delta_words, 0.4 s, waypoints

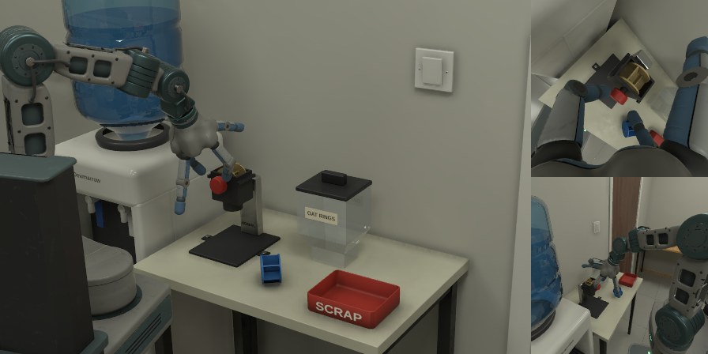R -138 672 1766, 28 88 39, 82 -1 -58, 48, tips 0 -33 157, 124 0 138, 0 34 158, -124 0 138. Camera 1659, -1 36 93, 100 4 0

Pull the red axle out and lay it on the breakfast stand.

R right 7 down 31 away 11 tipaway 0 close 1t500500500i500500500m500500500r501500500
